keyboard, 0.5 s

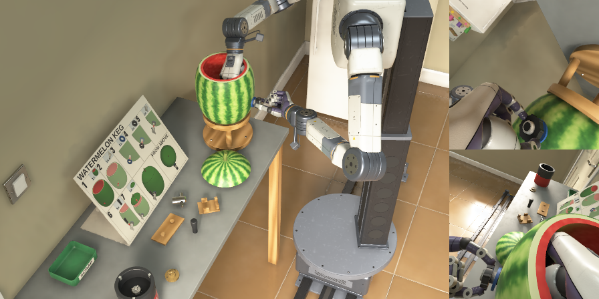R 2 1361 1652, 30 95 -9, -49 8 -87, 0, tips 5 37 123, 18 50 125, 6 45 63, -10 43 56, -21 42 51. L 61 1395 1632, -92 -2 40, -37 -35 -86, 19, tips 18 -23 124, 15 -70 125, 6 -45 63, -10 -43 56, -22 -42 51. Base. Camera 1593, -3 70 71, 100 5 0

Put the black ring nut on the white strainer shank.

L> f2 s4 k10 j3 x16 thumb -1 2 0
